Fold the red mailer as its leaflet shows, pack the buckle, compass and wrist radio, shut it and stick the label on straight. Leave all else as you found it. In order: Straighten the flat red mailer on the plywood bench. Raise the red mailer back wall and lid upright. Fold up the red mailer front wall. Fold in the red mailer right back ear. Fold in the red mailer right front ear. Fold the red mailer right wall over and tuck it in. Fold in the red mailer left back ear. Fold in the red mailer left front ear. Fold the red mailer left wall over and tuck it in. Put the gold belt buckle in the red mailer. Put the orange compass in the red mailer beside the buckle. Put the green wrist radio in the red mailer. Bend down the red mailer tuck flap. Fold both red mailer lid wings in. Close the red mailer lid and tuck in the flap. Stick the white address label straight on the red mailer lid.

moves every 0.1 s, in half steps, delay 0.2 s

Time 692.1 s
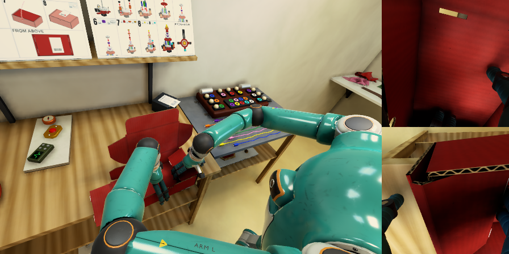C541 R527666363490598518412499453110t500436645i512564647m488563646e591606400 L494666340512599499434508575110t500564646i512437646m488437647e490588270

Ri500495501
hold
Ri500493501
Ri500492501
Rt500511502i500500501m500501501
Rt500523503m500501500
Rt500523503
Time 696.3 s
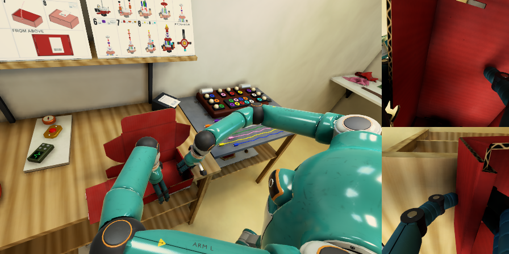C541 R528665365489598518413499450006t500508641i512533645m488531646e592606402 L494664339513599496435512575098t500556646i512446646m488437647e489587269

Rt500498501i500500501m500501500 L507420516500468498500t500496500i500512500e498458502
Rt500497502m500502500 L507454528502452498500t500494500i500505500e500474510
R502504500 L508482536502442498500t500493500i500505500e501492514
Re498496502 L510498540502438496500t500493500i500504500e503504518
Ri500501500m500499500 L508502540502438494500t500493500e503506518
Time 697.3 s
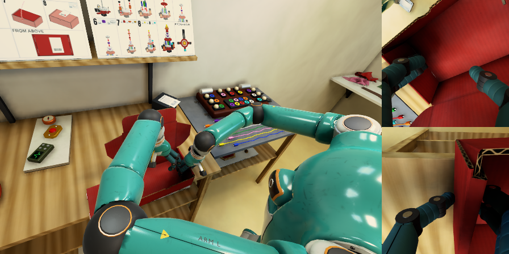C541 R528666365489598518413500450015t500504643i512537646m488536646e592605402 L498641353517598511402517505071t500540646i512466646m488437647e489577272

L529510551501444488500i500503500m500503501e507506528
Rm500499500 L542514548502462492500t500498500i500501500m500502500e510510534
L552518541502482496500m500510500e514512535
L541530528i500499500m500510499
L523538515m500510500
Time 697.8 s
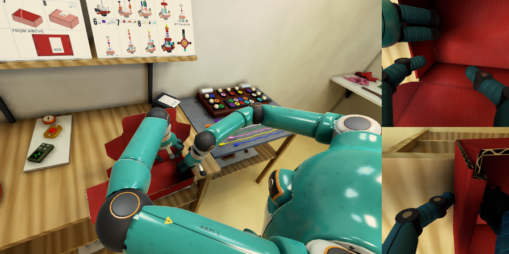C541 R528666365489598518413499450015t500504643i512538647m488536646e592605402 L504643365518596521413526458065t500535646i512468647m488439647e491580279

L510530503m500511500
L502510502m500512500
Lm500511500
Lm500512500
Rm500499500 Lt500497500i500502500m500500499
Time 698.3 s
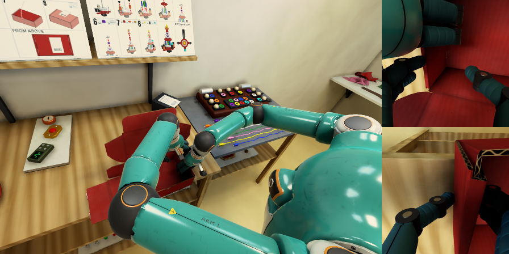C541 R528666365489598518413500450015t500504643i512538647m488536646e592605402 L511650369519596522414527456057t500535646i512467647m488455647e493583284

Lt500499500i500499500m500502500
L502500498m500504500
R502498498 L504502498t500501500i500499500
L502502498
hold
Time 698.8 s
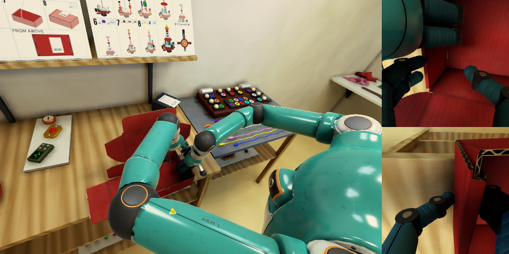C541 R528666365489598518413500450015t500504643i512538647m488536646e592605402 L511650369519596522414527456051t500533646i512467647m488464647e493583284

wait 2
L494506502
L490510504500498502500
L490516502
L492520498
L492526496
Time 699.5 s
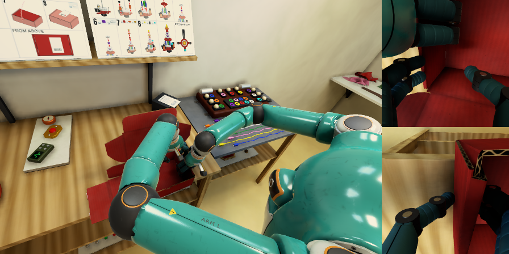C541 R528666365489598518413500450016t500504643i512538647m488536646e592605402 L510651370518596522414526456051t500534646i512466647m488467647e493584284

L490532495i500505501
Rt500503498m500498500 L488538493496500502500i500507500
L488542491i500509500m500505500
L490542493i500512500m500508500
Li500514501m500510501
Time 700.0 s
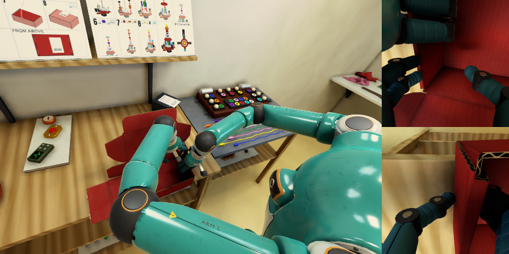C541 R528666365489598518413500450015t500505643i512538647m488536646e593605402 L509652370520595524415529456056t500534646i512460646m488461646e493586283

Li500516501m500512501
R496500502 Li500518501m500513501
Li500520500m500515500
Li500521500m500515500
Rt500501500 Li500522499m500516499
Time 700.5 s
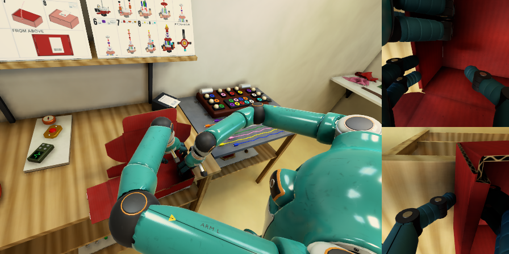C541 R529666365489598518413500450014t500506642i512537647m488536646e593605402 L508652370522594525415531457057t500534646i512459647m488461647e493587282

Li500523498m500516499
L490544491i500523498m500517499
L488546491i500524498m500517499
L485550489i500525498m500518499
L483552489i500525497m500518498
Li500526497m500519498
Li500528497
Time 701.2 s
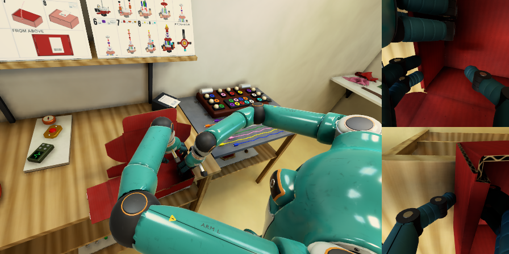C541 R529666365489598518413499450014t500505643i512537647m488536646e592605402 L509652370523594525415532458054t500534646i512462647m488463647e493587282

Li500528496m500520498
Li500529496m500521497
Li500530495
Li500531495m500522497
Rm500498500 Li500532495
Li500532494m500522496
Rt500503498i500497499m500496499 L481552487i500532494m500522496
Rt500510493i500490498m500489498 Li500533493m500522496
R498502504t500515489i500486497m500485497 Lm500522496
Ri500487498 Li500533493
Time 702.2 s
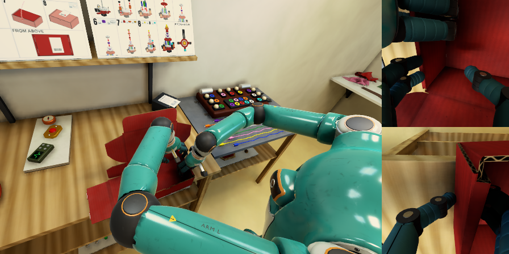C541 R529666365489598518413499450013t500506642i512537646m488536646e592605402 L509652370524594526415533458052t500534646i512464647m488465647e493587282

Li500534493m500523496
R496498502t500510493
Li500533493
Rt500509494
Li500533493
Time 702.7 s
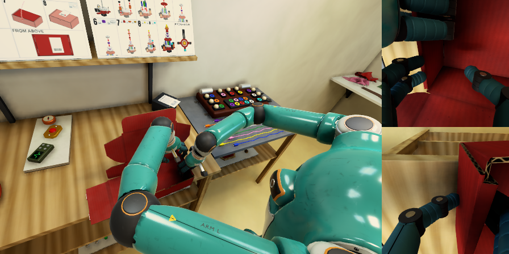C541 R529666365489598518413499450004t500510640i512532646m488532646e593605402 L509652370524594526415533458050t500534646i512466646m488467646e493587282

Lm500520497
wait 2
R496500502t500506495i500493499m500491498
R496502502t500504496i500495499m500493499 Li500533493m500519497
R496504500t500503497i500496500m500494499
Rt500503498i500497500m500495499
Rt500502499i500498500m500496500
Lm500518497
Rt500502499i500499500m500497500
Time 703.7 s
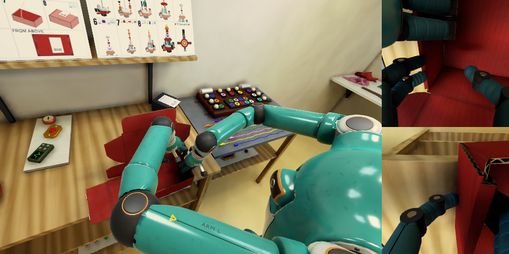C541 R529666365489598518413499450006t500509641i512533646m488532646e593605402 L509652370523594526415533458050t500534646i512466646m488468647e493587282

Rm500497499
Rt500501499
Li500534492m500517497
Ri500499500
R496504502t500499500m500498500
Ri500501500m500499500
Rt500499501
Rt500502499m500499500 Lm500516498
Rm500499500
Rt500501499
hold
Lm500515498
Rm500499500
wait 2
Lm500514498
R494504502
R490506504
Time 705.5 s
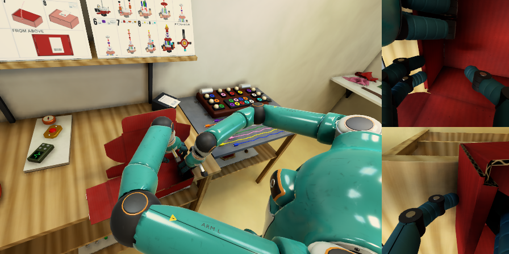C541 R529666365489598518413499450008t500508641i512534646m488533646e593605402 L509652370523594526416533458050t500534646i512466646m488468647e493587282

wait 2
Li500535492m500513498
hold
Rt500502499i500499500m500498500
Rt500503499i500498500m500497500 L483554487i500535491
Lm500512498
Rt500503498m500496499 L485556489
